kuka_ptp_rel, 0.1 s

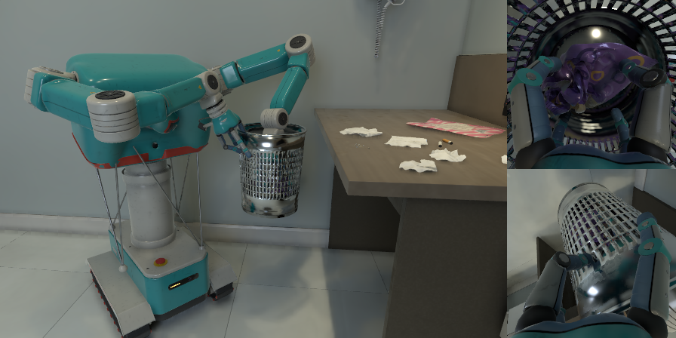R joints 103 13 -67 107 63 -78 47, 362 167 648, 18 46 -87, 32 81 50, 0, tips 0 -8 121, 75 0 122, 0 3 122, -83 0 119. L joints -55 142 47 129 -107 36 15, 399 265 515, 15 -13 -98, 35 -92 18, 93, tips 0 52 123, 56 0 122, 0 -54 123, -52 0 123. Torso joints 103. Camera 1132 -400 898, -74 59 -31, 62 78 0

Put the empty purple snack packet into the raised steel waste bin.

L: GRIP(98.6)
L: SET_index({index_x -3.9, index_y 0.0, index_z 1.4})
L: SET_middle({middle_x 0.0, middle_y 3.4, middle_z 0.7})
